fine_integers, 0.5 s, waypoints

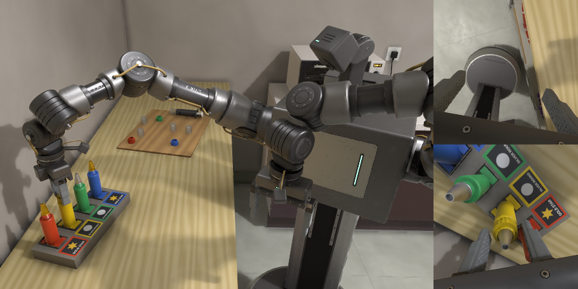R 519 -629 142, 0 0 -100, 27 96 0, 45. L 384 -45 214, 0 0 -100, 0 -100 0, 110. Base. Camera 966 118 742, -76 -43 -49, -50 87 1
51891,-62949,14210,-4263,-31122,35,4474,38397,-4529,21387,-31412,-1,8,11000,0,0,0

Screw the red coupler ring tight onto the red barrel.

51790,-62994,16098,-4351,-31109,53,4475,38393,-4524,21394,-31412,-1,4,11000,-1,2,1
